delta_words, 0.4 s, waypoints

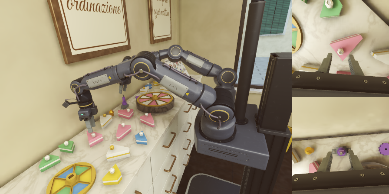R -204 380 1070, -31 94 16, 47 0 88, 42. L -310 419 665, 0 100 0, -6 0 100, 42. Base. Camera 516, -3 38 92, 100 8 0

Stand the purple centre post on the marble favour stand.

R left 1 down 64 away 2 tipaway 0 L right 0
